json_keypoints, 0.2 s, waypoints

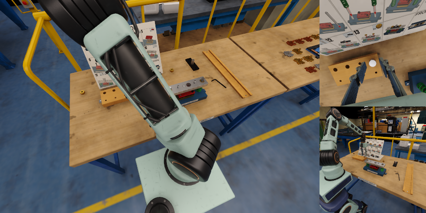R 536 92 78, 0 1 -100, 1 -100 -1, 48. Base. Camera -15 112 626, 50 -18 -85, -34 -94 0
{"arm": {"points": [536.1, 91.1, 197.8, 535.9, 126.2, 78.0, 536.3, 57.8, 77.5]}, "base": [0.0, 0.0, 0.000]}

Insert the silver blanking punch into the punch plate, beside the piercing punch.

{"arm": {"points": [536.0, 91.1, 198.0, 535.8, 110.2, 78.1, 536.0, 73.7, 77.8]}, "base": [0.0, -0.2, 0.000]}
